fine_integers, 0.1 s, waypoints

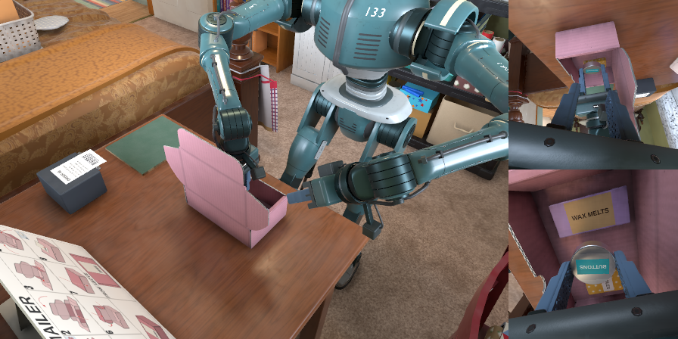R 533 -3 64, -2 -1 -100, 100 4 -2, 52. L 537 182 190, 2 -71 -71, 93 -24 27, 33. Base. Camera 969 447 724, -54 -49 -68, -67 74 0
53284,-312,6380,-21728,-22658,352,5190,53674,18200,18988,19978,13750,-5470,3310,0,0,0

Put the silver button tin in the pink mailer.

53244,-256,2240,-21785,-22540,254,4912,53719,18153,18925,20090,13663,-5416,3236,35,58,-3
